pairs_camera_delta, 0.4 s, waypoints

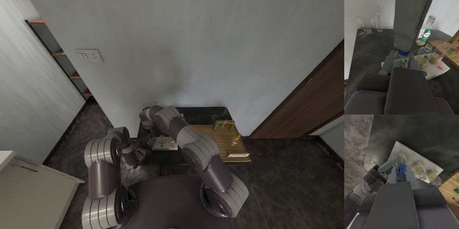R -158 152 854, -1 65 76, 76 -48 43, 26. L -159 188 896, 41 -55 73, 91 32 -27, 39. Base. Head -6 49. Camera 892, 0 -66 -75

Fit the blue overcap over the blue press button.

R: position x=+0 y=+0 z=+0 rotation rx=-0.5 ry=+0.4 rz=-0.4 grip=+20 | L: position x=+0 y=+1 z=+0 rotation rx=+0.0 ry=+0.4 rz=-0.4 grip=+15 | base forward=+0 left=+0 turn_left=+0.0
